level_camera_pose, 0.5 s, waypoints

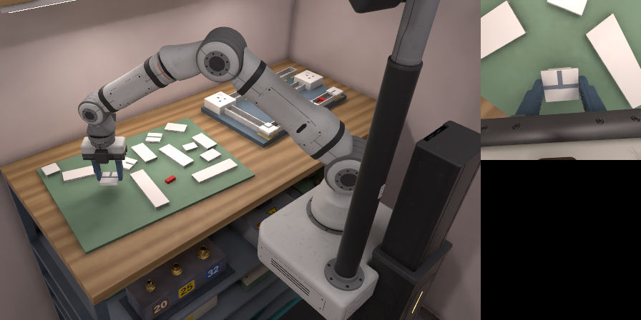R -342 801 949, 0 100 0, 100 0 5, 48. Base. Camera 1744, 2 61 79, 100 -4 0
R414700487500600500600500505048 B500500500

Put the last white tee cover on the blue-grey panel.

R438694521501600500586499448038
